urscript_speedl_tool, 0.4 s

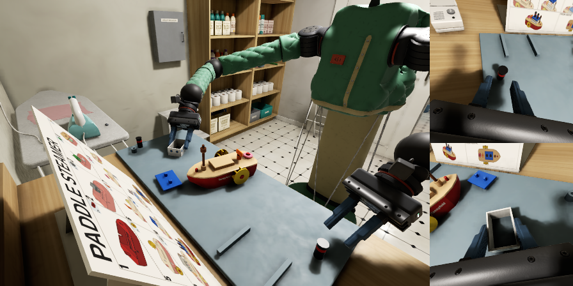R -126 364 649, -18 63 -75, -97 0 23, 47. L 241 340 270, -71 64 -29, -38 0 93, 35. Camera 1300, 0 48 88, 100 -1 0

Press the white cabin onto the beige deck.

speedl(in_tool([0.011, 0.001, -0.010, -0.01, 0.00, 0.00]), a=5) # right
rq_move(169) # right
speedl(in_tool([0.000, 0.000, 0.000, 0.00, 0.00, 0.00]), a=5) # left
rq_move(174) # left
